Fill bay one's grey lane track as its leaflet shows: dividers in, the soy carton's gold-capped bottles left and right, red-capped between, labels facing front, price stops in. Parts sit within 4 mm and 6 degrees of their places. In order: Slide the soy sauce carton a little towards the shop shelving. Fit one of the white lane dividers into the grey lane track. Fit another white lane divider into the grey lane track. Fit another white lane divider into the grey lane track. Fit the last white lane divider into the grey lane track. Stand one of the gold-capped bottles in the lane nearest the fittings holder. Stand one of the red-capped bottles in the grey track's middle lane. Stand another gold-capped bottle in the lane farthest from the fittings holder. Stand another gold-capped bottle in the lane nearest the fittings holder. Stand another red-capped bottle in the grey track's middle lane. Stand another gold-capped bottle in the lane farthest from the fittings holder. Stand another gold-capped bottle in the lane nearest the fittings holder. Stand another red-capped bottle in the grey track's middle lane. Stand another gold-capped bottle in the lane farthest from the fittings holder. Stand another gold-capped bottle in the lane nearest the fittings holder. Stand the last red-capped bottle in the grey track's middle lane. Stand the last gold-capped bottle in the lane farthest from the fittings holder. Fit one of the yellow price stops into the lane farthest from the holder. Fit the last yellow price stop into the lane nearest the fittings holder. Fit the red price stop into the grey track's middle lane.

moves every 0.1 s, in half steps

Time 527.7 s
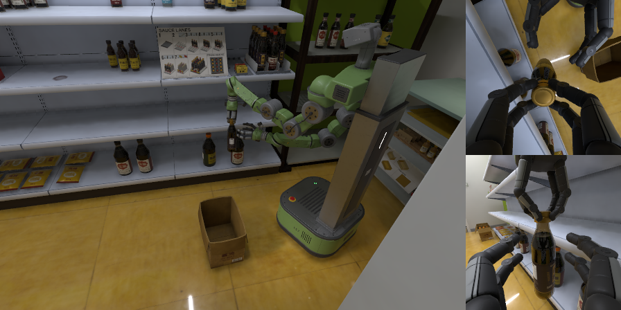C536 R518711611411501545545500589074t519455647i518545647m482545647r482456647e652705583 L502699619500600500485500401014t520514645i518484645m482485645r482515645e557649566

L503492500500528500500i502543471m502543469r502458471
L504490499500542500500i502543471m502543469r502458471
L504492499500560500500i502543471m502542470r502458472
L503492497500572500500i502543471m502542470r502458472
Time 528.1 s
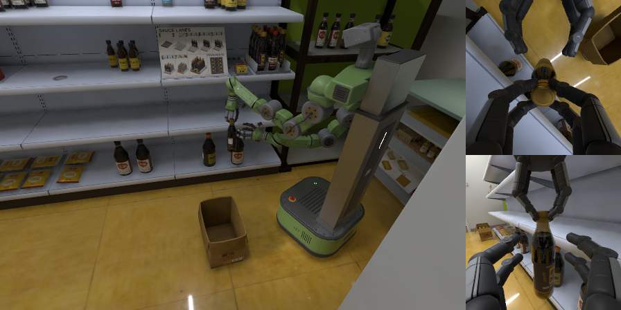C536 R518711610411501545545500589074t519455647i518545647m482545647r482456647e652705583 L502699619501600500451500413014t520514645i518484645m482485645r482515645e556651566

L502492499500584500500i502543471m502543469r502458471
L503492500500592500500i502543471m502543469r502458471
L503492500501588502500i502543471m502543469r502458471
L503492500501580502500i502543471m502543469r502458471
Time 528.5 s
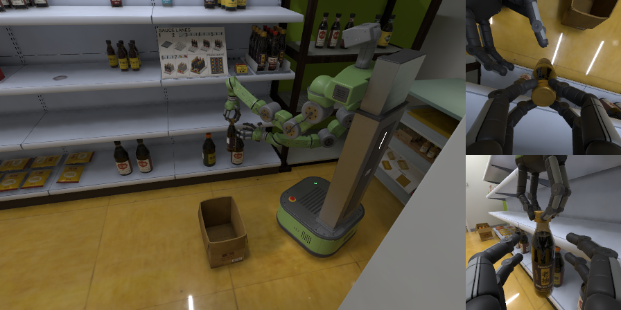C536 R518711611411501545545500589074t519455647i518545647m482545647r482456647e652705583 L502699619501600500412501453014t520514645i518484645m482485645r482515645e556654566

L503492497500566500500t497471483i502543471m502543469r502458471
L503492497500550500500i502543471m502542469r502458471
L503492500500534500500i502543471m502543469r502458471
L503490500500520500500i502543471m502543469r502458471
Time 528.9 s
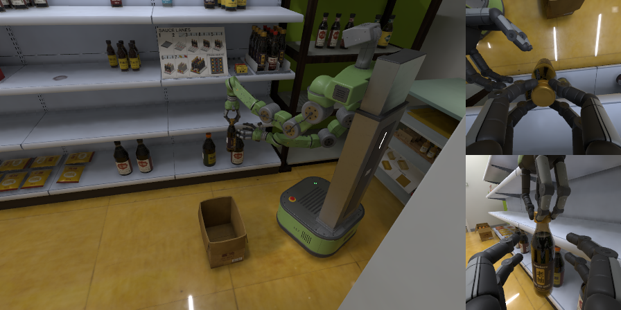C536 R518711610411501545545500589074t519455647i518545647m482545647r482456647e652705583 L502699619501600500400501492015t519515645i518484645m482485645r482515645e555656567

L503490500500510500500i502543471m502543469r503458472
Li503543471m502543469r503458472
Li503543471m502543469r503458472
Li503543471m502543469r503458472
Li503543471m503543469r503458472
Li503543471m503543469r503458472
Li503543471m503543469r503458472
Li503543471m503543469r503458472
Rt500502500i500497500m500497500r500502500 Li503543471m503543469r503458472
R495496504t500505500i500495500m500495500r500505500 L503492497500504503500i503543471m503543469r503458472
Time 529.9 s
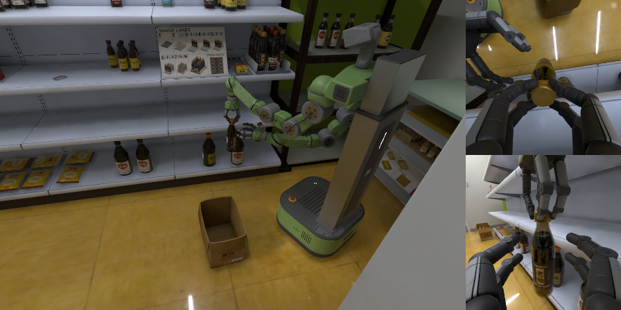C536 R518711610411501545545500589073t519456647i518545647m482544647r482456647e652705583 L502699619501600500400501495015t519515645i518484645m482485645r482515645e555656567

R484496508501500502500i500495500m500495500 L503492497501506502500i503543471m503543469r503458472
R467496517t500505500i500495500m500495500r500505500 L503492500500504500500i503543471m503543469r503458472
R453496521t500501500i500499500m500499500r500501500 Li503543471m503543469r503458472
R449494524500498500500t500510498i500485498m500485498r500515497 Li503543471m503543469r503458472
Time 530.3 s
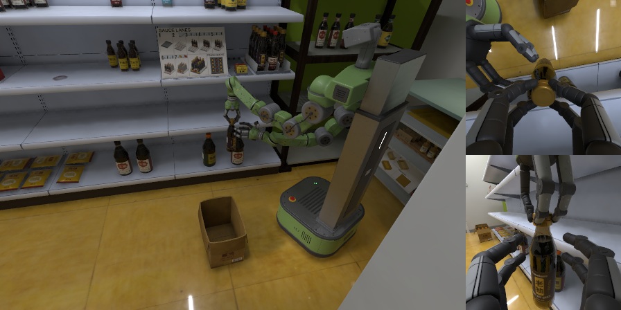C536 R511711614411500545545500589062t519461647i518539647m482539647r482461647e644702584 L502699619501600500400501498015t519515645i518484645m482485645r482515645e555656567

R455494521t500502500i500498500m500498500r500502500 Li503543471m503543469r503458472
R467498517t500509498i500487498m500487498r500512498 Li503543471m503543469r503458472
R479498512t500497501i500504501m500505501r500495501 Li503543471m503543469r503458472
R491498508m500504501r500496501 Li503543471m503543469r503458472
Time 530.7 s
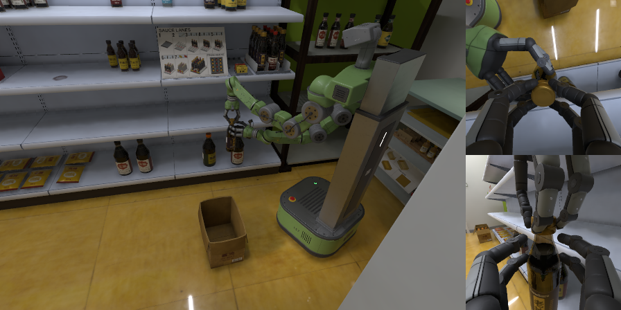C536 R504710617410500544544500590047t519468646i518530646m482533646r482466646e636698586 L502699619501600500400501498014t519515645i518484645m482485645r482515645e555656567

Li503543471m503543469r503458472
Li503543471m503543469r503458472
Rm500500499r500500499 Li503543471m503543469r503458472
Ri500501500r500501500 Li503543471m503543469r503458472
Rt500505500i500495500m500495500r500505500 Li503543471m503543469r503458472
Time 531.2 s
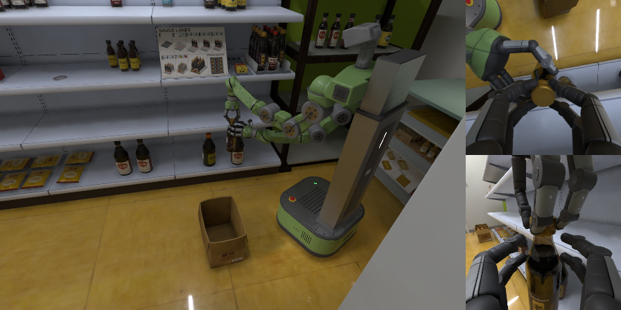C536 R503710618410500544544500590056t519464647i518536647m482537646r482463647e635697586 L502699619501600500400501498015t519515645i518484645m482485645r482515645e555656567

Rt500510500i500490500m500490500r500510500 Li503543471m503543469r503458472
Rt500513500i500488500m500488501r500512500 Li503543471m503543469r503458472
Rt500513500i500488500m500501500r500499500 Li503543471m503543469r503458472
Rt500504499i500496499m500496499r500504499 Li503543471m503543469r503458472
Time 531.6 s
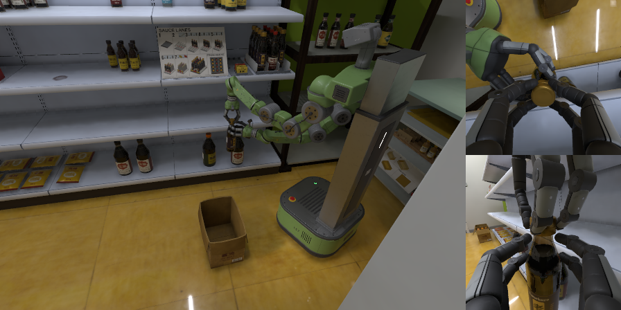C536 R503710618410500544544500590036t519475647i518526647m482533648r482466648e635697586 L502699619501600500400501498015t519515645i518484645m482485645r482515645e555656567

Rt500509496i500485494m500480494r500521494 Li503543471m503543469r503458472
Rt500519490i500471486m500462486r500538486 Li503543471m503543469r503458472
Rt500528486i500461478m500452478r500548477 Li503543471m503543469r503458472
Rm500453477r500548477 Li503543471m503543469r503458472
Rt500528485i500460477m500451475r500550475 Li503543471m503543469r503458472
Rt500529484i500459475m500449473r500552473 Lt497472484i503543471m503543469r503458472
Li503543471m503543469r503458472
Li503543471m503543469r503458472
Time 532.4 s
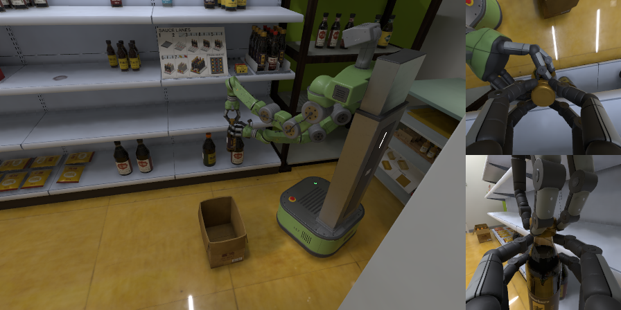C536 R503710618410500544544500590024t519480645i518520645m482531646r482468646e635697586 L502699619501600500400501497015t519515645i518484645m482485645r482515645e555656567

L502496499t499482491i502529485m502529484r502472486
Lt500497499i500506498m500506498r500495498
R503496497501500502500 Lt500501500i500499500m500499500r500501500
Lt500501500i500499500m500499500r500501500
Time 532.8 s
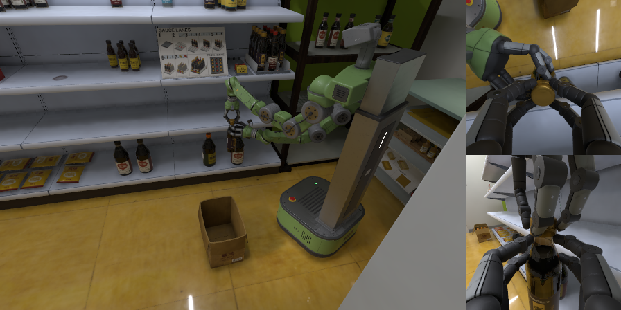C536 R503711618410500544544500590024t519480645i518520645m482531646r482468646e635697586 L502699619501600500400501497018t520516645i518482646m482483646r482517646e555656567

Lt499501500i500499500m500499500r500501500
R504492499 Lt499502499i500499499m500499499r500502499
Lt499508500i500494499m500494499r500509500
Lt499510501i500493500m500492500
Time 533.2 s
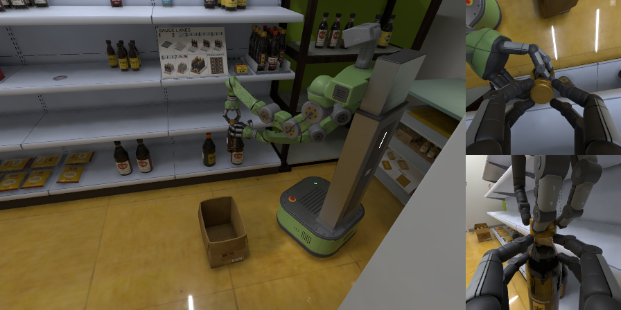C536 R503711618410500544544500590024t519481644i518520645m482531646r482468646e635697586 L502699619500600500400501498030t519522645i518476646m482477645r482522645e555656567

Li500493500m500492500
Lt500503501i500496501m500496501r500504501
L504494499i500499501
L504486499i500501501
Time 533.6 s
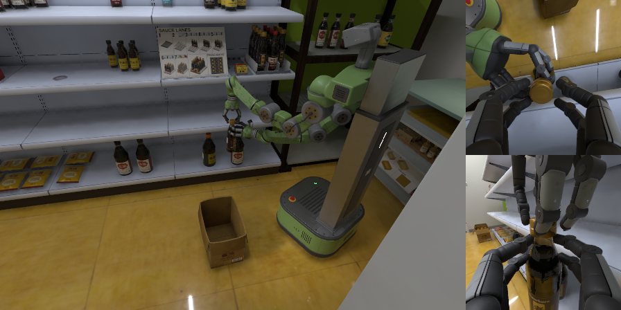C536 R503711618410500544544500590024t519481644i518520645m482532646r482468646e635697586 L502698619501600500400501498040t519527646i518471646m482472646r482527646e555656567

L504472499m500501500
L503456497i500501500
R506492498 L503448497e497458503
R515492493t499528485e500496500 L503458497e498458501
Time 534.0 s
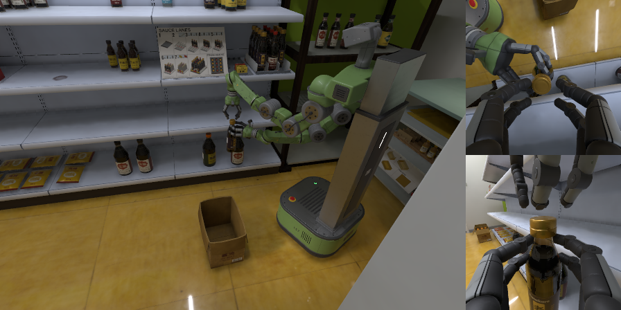C536 R503711618410500544544500590024t519481644i518520645m482532646r482468646e636697586 L502691619501600500400501498038t519527646i518472647m482472646r482527647e555650567

R530492486e527516495 L500470497
R551492476 L496480495501498502500
R567482471 L488478492505496503500
R581464472501502502500 L476466484509492505500
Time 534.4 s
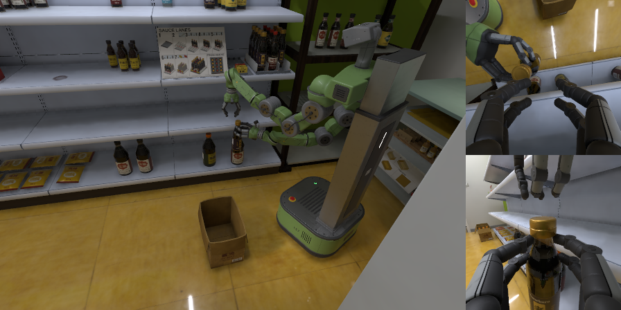C536 R513710613410500544544500590024t518481644i518520645m482532646r482469646e646702584 L500686618500600502400500496038t519527646i518472647m482472646r482527647e554646566

R585446484501506502500 L464456478514490504500
R575422506500508500500 L453446474516486507500
R560404526501510502500e538506502 L449444472518486509500
R552398535501512502500e524504504 L454448473516486507500
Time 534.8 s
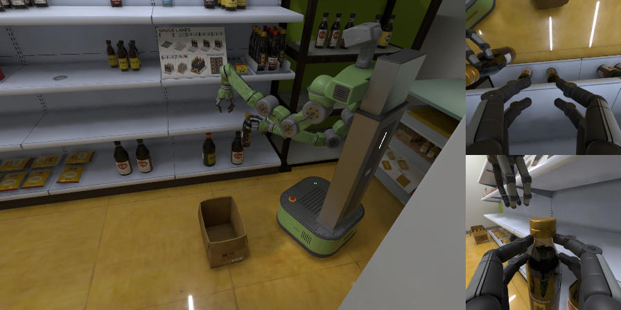C536 R530693615413501550550500587024t518481644i518520645m482532646r482469646e660705583 L489674613494599514401496486038t519527646i518472647m482472646r482527647e550643562

R553402536501512502500e518500503 L465458480512490505500
R552400535501510502500e513494503 L476470486508494504500
R553402536501512502500e505494503 L488482492505496503500
R553402536501512502500
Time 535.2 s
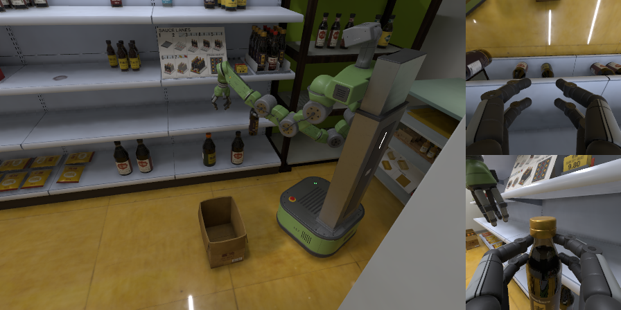C536 R541674623417501556556500583024t518481644i518520645m482532646r482469646e663705584 L483669610491598519402495481038t519527646i518472647m482472646r482527647e547640559

R552404535500512500500
R553402536500512500500
R553402536501512502500
R553402536503514500500t501528486
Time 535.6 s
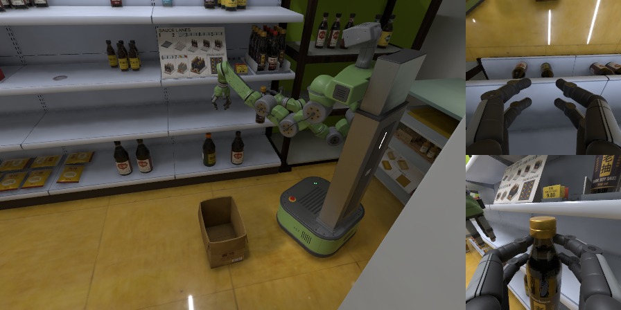C536 R552655630422501563563499578024t518481644i518520645m482532646r482469646e661702585 L484669610491598519402494481038t519527646i518472647m482472646r482527647e547641559

R552402535500514500500
R552402535500514500500
R552404535501514502500
R552404535501514502500
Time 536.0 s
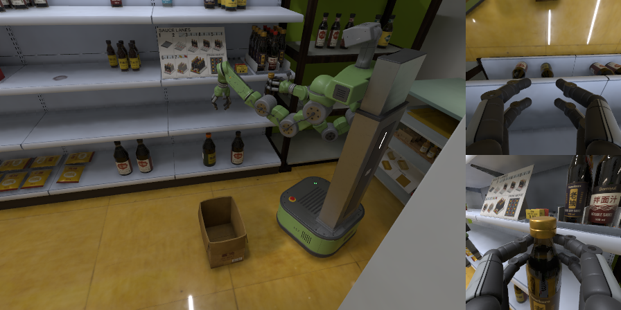C536 R561637637428501569569499572024t518481645i518520645m482532646r482469646e654697587 L484669610491598519402494481038t519527646i518472647m482472646r482527647e547641559

R554404533500512500500
R555404535500514500500e447456521
R554406533500514500500e442454524
R554404533500514500500
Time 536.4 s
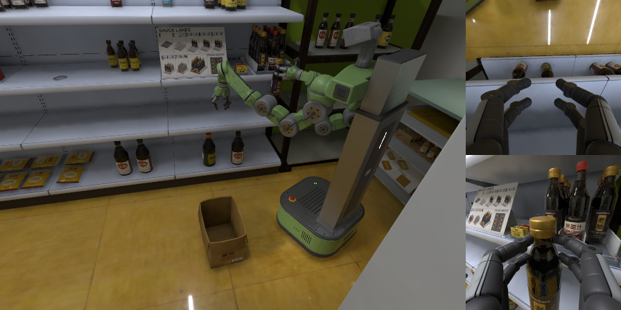C536 R574616646435502576576499565024t519481644i518520645m482532646r482469646e643687591 L484669610491598519402494481038t519527646i518472647m482472646r482527647e547641559

R554404533500514500500
R554404533500514500500
R554404533502512499500
R554406533502512499500
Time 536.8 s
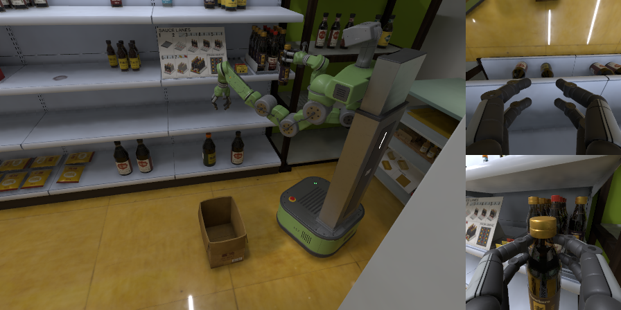C536 R584596654443502582582498557024t519481645i518520645m482532646r482469646e634672597 L484669610491598519402494481038t519527646i518472647m482472646r482527647e547641559

R551414536500512500500
R544430541501508502500
R537450542501504502500
R527470532
